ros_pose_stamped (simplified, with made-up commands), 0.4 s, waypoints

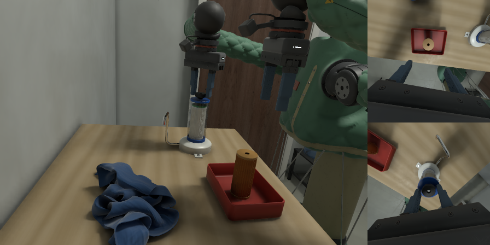R 632 328 185, 0 0 -100, 83 -56 0, 41. L 511 569 231, 0 0 -100, -1 -100 0, 81. Base. Camera 728 1070 339, -7 -94 -32, -100 4 8
right_pose: {position: {x: 0.6317, y: 0.3279, z: 0.1851}, orientation: {x: -0.883, y: -0.469, z: -0.002, w: 0.001}}
right_gripper: {position: 0.0406}
left_pose: {position: {x: 0.5106, y: 0.5688, z: 0.2315}, orientation: {x: 1.000, y: -0.004, z: 0.000, w: 0.000}}
left_gripper: {position: 0.0805}
base: {forward: 0.0000, left: 0.0000, turn_left: 0.000}

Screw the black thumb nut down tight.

right_pose: {position: {x: 0.6322, y: 0.3278, z: 0.1852}, orientation: {x: -0.891, y: -0.453, z: -0.002, w: 0.000}}
right_gripper: {position: 0.0006}
left_pose: {position: {x: 0.5110, y: 0.5691, z: 0.2312}, orientation: {x: 1.000, y: 0.000, z: 0.000, w: 0.000}}
base: {forward: 0.0002, left: 0.0002, turn_left: -0.001}
